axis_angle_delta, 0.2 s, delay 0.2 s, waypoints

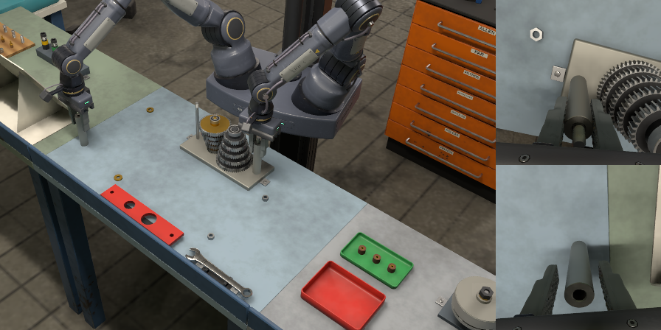R 501 -459 84, 0 0 -100, -24 -97 0, 42. L 381 82 109, 0 0 -100, -8 -100 0, 24. Base. Camera 1572 600 1246, -67 -31 -68, -44 90 3

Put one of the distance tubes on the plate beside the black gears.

right position: 0.0 0.0 0.0; rotation: -0.47 0.88 -0.01 0.5
left position: -0.1 0.0 -0.9; rotation: 0.53 0.04 0.84 0.6; gripper: 0.1
base: 0.0 0.0 0.0
